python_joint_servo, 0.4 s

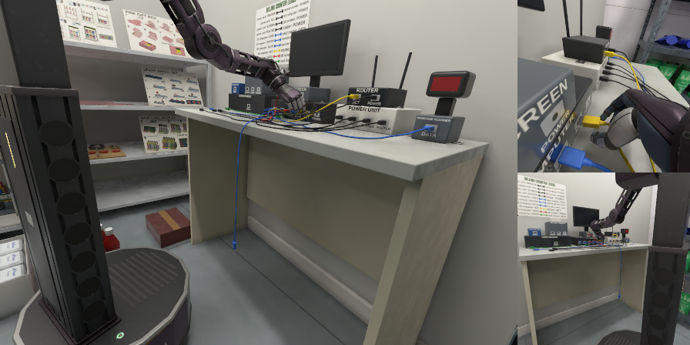R joints 32 6 14 54 -49 -71 124, 552 -403 888, 47 -25 -85, -47 -88 0, 12, tips 13 22 105, 13 57 105, 5 36 64, -8 33 55, -18 33 50. Torso joints 814. Base. Camera -300 -776 939, 80 51 -31, 55 -83 6
arm.servo_j([0.554, 0.103, 0.251, 0.943, -0.851, -1.240, 2.156])
arm.gripper.move(0.012)
arm.move_thumb(0.013, 0.022, 0.105)
arm.move_index(0.013, 0.057, 0.105)
arm.move_middle(0.005, 0.036, 0.064)
arm.move_ring(-0.008, 0.033, 0.055)
arm.move_little(-0.018, 0.033, 0.050)
torso.move(0.814)
base.move(0.000, 0.000, 0.000)

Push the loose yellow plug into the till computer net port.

arm.servo_j([0.528, 0.098, 0.255, 0.984, -0.847, -1.250, 2.141])
arm.move_thumb(0.013, 0.025, 0.105)
arm.move_index(0.012, 0.055, 0.105)
arm.move_middle(0.005, 0.037, 0.062)
arm.move_ring(-0.008, 0.034, 0.054)
base.move(0.000, 0.000, -0.001)
